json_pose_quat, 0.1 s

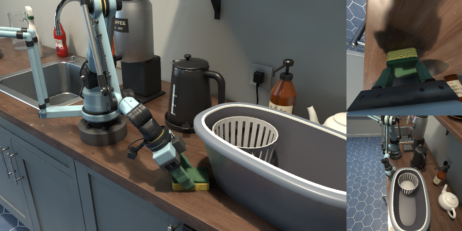R 291 243 23, 5 55 -84, -99 10 0, 55. Camera 1012 140 572, -89 8 -45, 10 100 -1
{"arm": {"position": [0.291, 0.243, 0.023], "rotation": [0.211, -0.641, 0.712, 0.193], "gripper": 0.055}}

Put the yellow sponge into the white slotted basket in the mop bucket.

{"arm": {"position": [0.276, 0.240, 0.022], "rotation": [0.210, -0.641, 0.714, 0.189], "gripper": 0.053}}
